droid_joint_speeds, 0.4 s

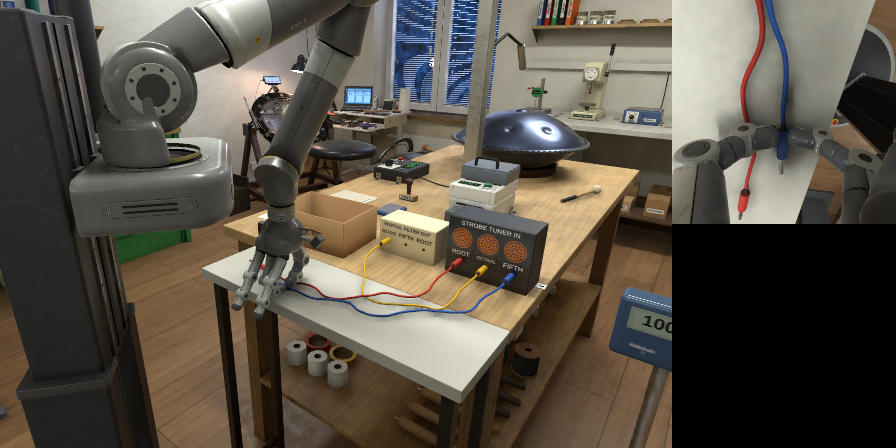R joints -14 58 27 140 -130 32 -78, 261 200 4, 0 0 -100, -71 -70 0, 9, tips 0 -18 158, 30 124 157, 0 14 160, -30 122 160. Torso joints 940. Base. Camera 172 -726 522, 20 91 -36, 98 -22 0

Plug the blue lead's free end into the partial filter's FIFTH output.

[0.00, -0.06, 0.01, 0.02, 0.07, -0.04, -0.02, 1.00, 0.000, 0.034, -0.021, 0.000, -0.025, 0.019, 0.000, -0.046, -0.034, 0.000, -0.031, 0.025, 0.000, 0.000, 0.000, 0.000]
